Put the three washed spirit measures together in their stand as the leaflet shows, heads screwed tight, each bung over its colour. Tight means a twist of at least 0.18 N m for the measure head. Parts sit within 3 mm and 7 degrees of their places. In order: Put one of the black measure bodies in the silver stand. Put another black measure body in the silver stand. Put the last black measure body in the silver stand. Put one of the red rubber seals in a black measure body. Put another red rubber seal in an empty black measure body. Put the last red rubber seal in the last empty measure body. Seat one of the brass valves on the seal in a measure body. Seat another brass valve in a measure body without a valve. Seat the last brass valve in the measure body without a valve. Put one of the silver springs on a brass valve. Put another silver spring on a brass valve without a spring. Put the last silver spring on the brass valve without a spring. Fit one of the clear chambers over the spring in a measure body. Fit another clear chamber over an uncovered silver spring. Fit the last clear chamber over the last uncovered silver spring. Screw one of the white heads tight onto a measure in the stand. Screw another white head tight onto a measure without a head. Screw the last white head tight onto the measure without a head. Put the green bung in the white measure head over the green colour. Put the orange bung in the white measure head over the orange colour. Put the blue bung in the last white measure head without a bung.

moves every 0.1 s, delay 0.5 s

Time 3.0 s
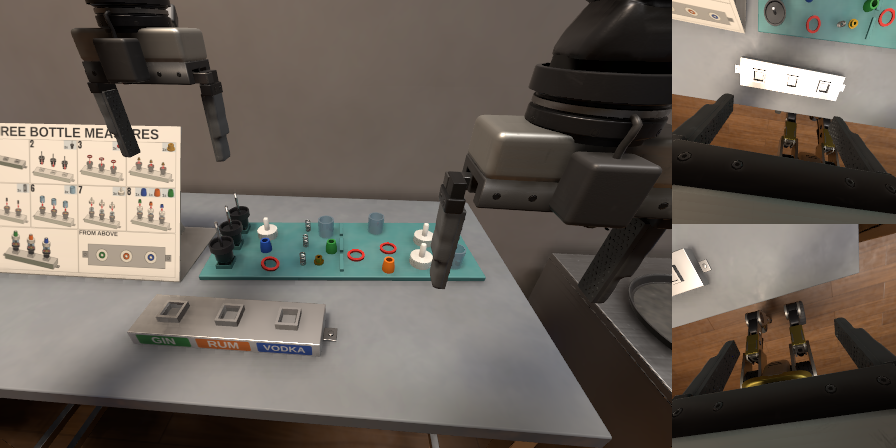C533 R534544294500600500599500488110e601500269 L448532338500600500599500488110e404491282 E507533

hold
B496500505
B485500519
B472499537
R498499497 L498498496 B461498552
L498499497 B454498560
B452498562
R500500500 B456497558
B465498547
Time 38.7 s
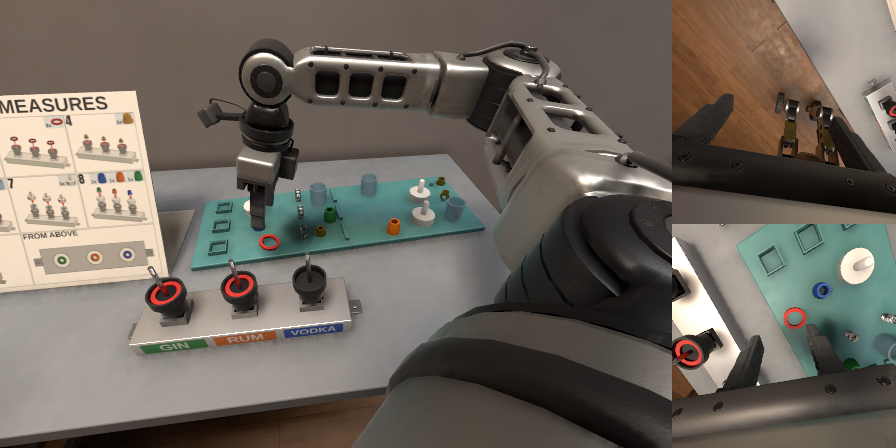C540 R467583348477597502509500600050e552531344 L380529252500600500567500574110e399488184 E453541

hold
hold
R498508500
R497514500501500501500
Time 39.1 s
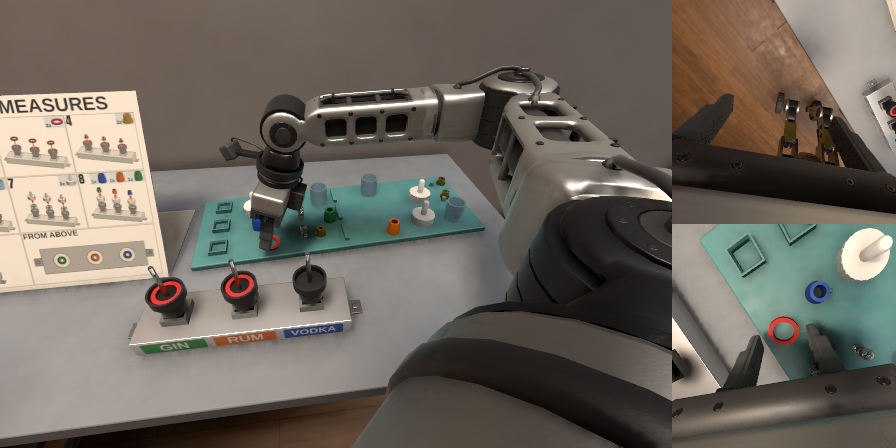C540 R467592349476597504512499599050e552534344 L380529252500600500567500574110e399488184 E453541

R498511500
hold
hold
hold
R501499500
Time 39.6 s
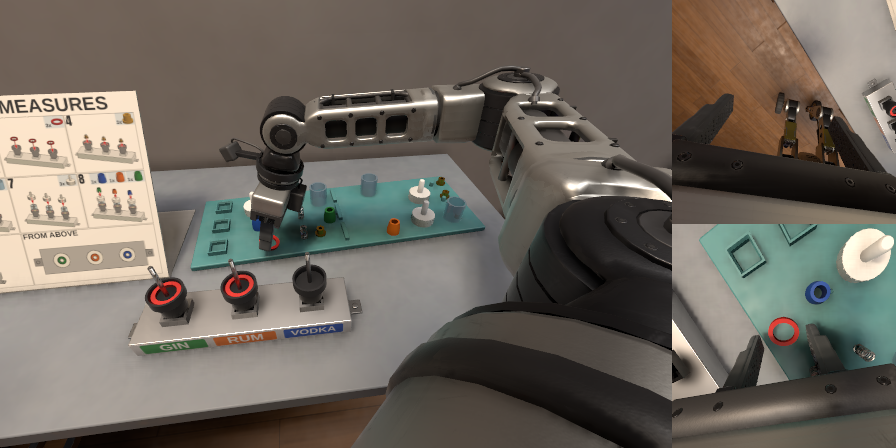C540 R467595349475597504512499599050e552535344 L380529252500600500567500574110e399488184 E453541

hold
R500499500500500500477
hold
hold
hold
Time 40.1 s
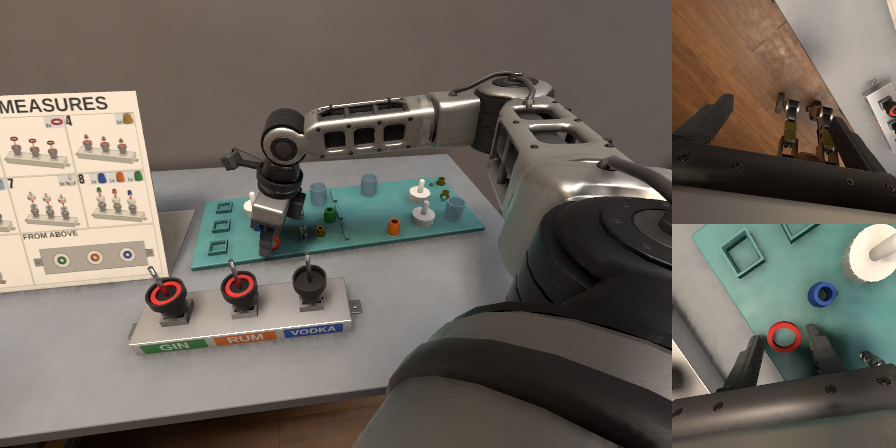C540 R467596349475597504512498599050e552535344 L380529252500600500567500574110e399488184 E453541

R500498500
R500487499
R501473498500500499500e500489501
R505458493499500497500e499484500
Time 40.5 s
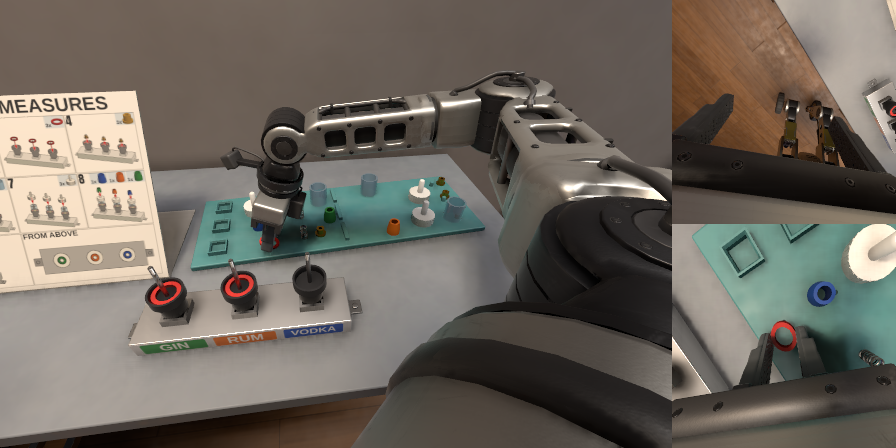C540 R466596349475597504512498599028e552535344 L380529252500600500567500574110e399488184 E453541

R511449484499500495500e500481499
R518451472499500493500
R525458461498500492500
R529464454498501491500
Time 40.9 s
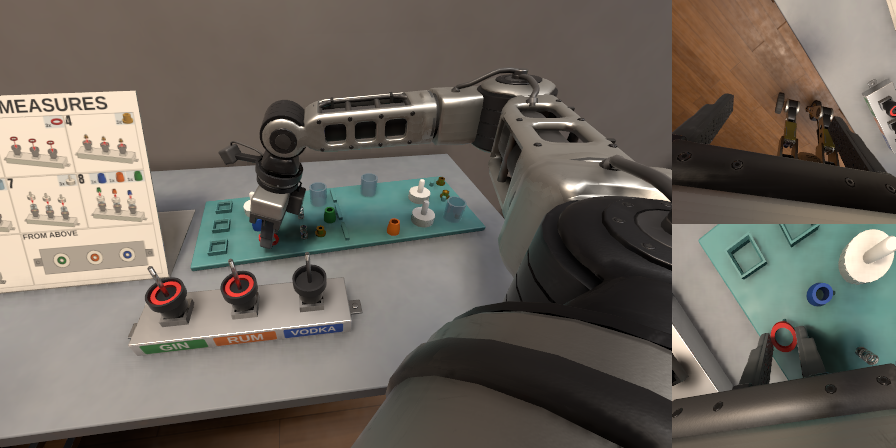C540 R467588348476597504512499599028e552533344 L380529252500600500567500574110e399488184 E453541

R530469452498501491500
R528478456498500491500
R524490462498500492500
R516514475499500494500
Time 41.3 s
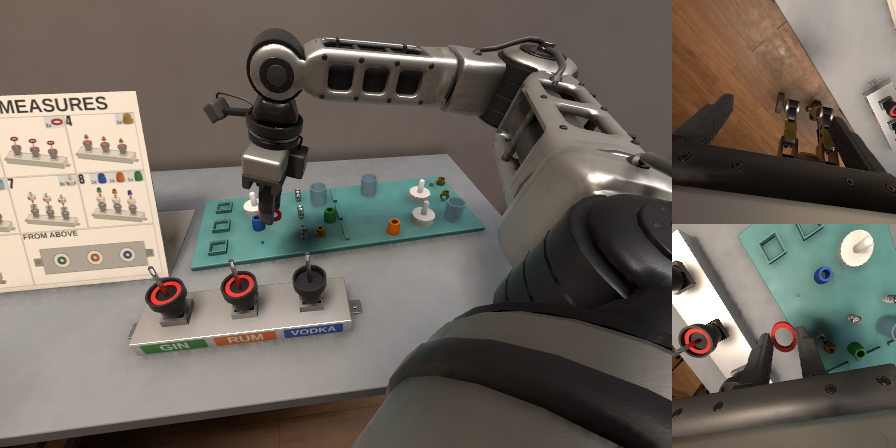C540 R474569337484599503512499599028e554526343 L380529252500600500567500574110e399488184 E453541

R508534487499500496500
R503538495e501510500
R501530498499500499500e502507500
R500516499
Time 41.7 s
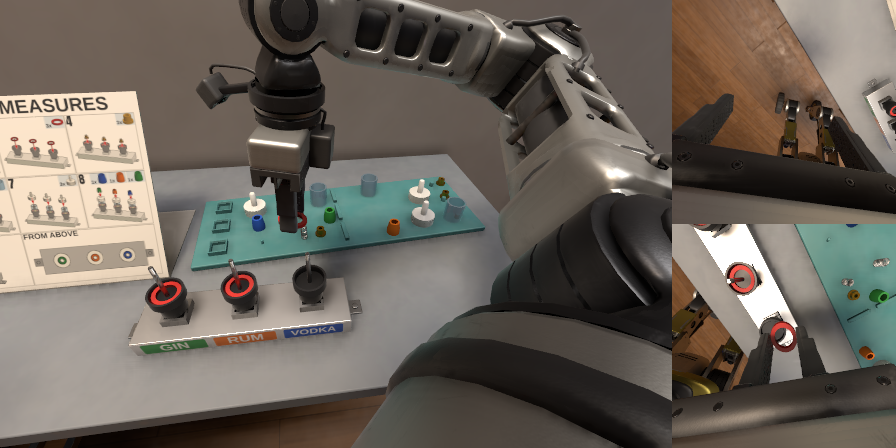C540 R487560317497600501512499599028e554522343 L380529252500600500567500574110e399488184 E453541

R500505500
hold
hold
R500502500
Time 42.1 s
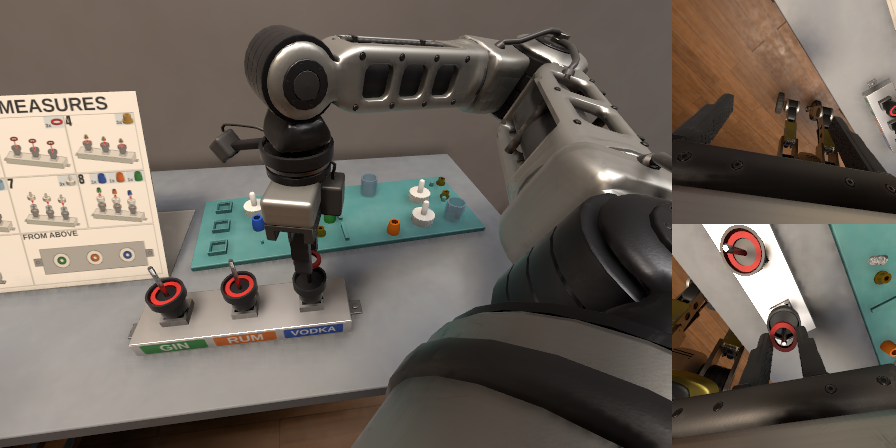C540 R488573315500600500512500599029e554525343 L380529252500600500567500574110e399488184 E453541

R501505501
R501508501500500500504
R500509500
R500507500
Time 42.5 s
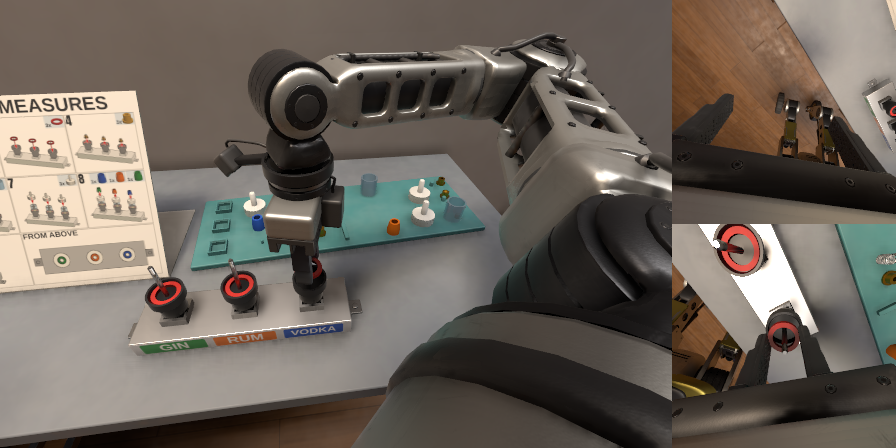C540 R488575315500600500512500599034e554526343 L380529252500600500567500574110e399488184 E453541

R500504500500500500511
R500502500
hold
hold
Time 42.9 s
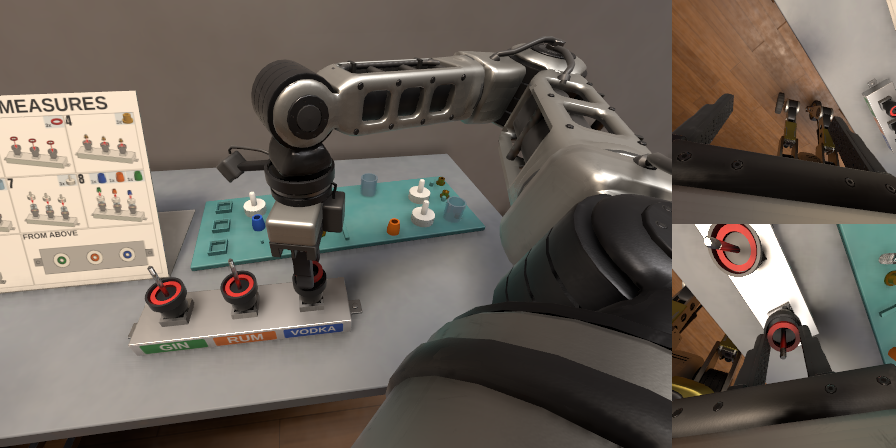C540 R489578315500600500512500599035e555527343 L380529252500600500567500574110e399488184 E453541

R500486500
R501470501500499500486
R503458507500495500500
R508456515500490500500
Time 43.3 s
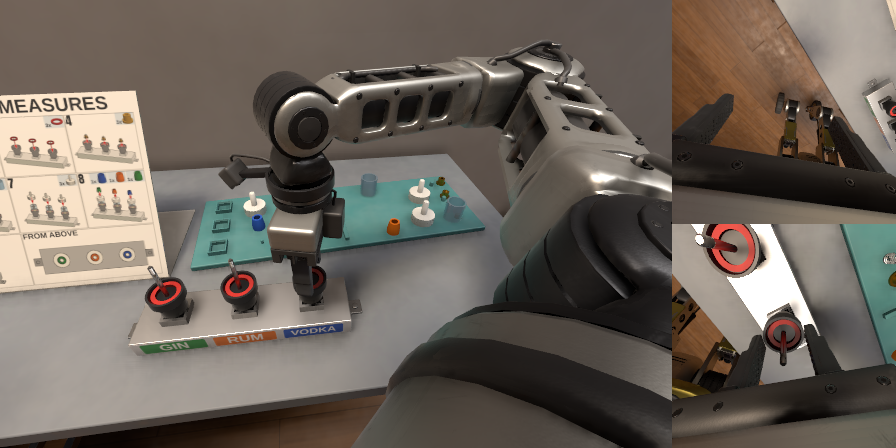C540 R489579315500600500512500599046e555527343 L380529252500600500567500574110e399488184 E453541

R516475530500486500500
R521499545500483500500
R515518554500481499500
R504528557501481499500
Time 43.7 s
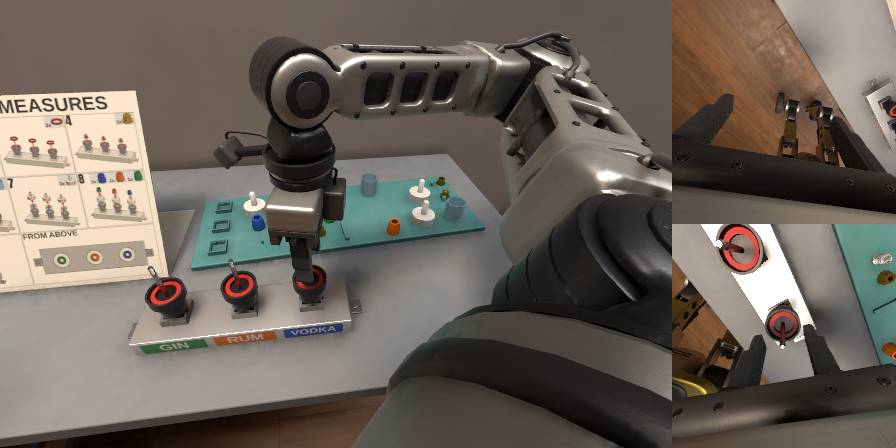C540 R489568316500600500509500600032e555524343 L380529252500600500567500574110e399488184 E453541

R492535555501481500500e495506502
R484540550501481500500e485504507
R485548536501483500500e485507507
R491553521501486500500
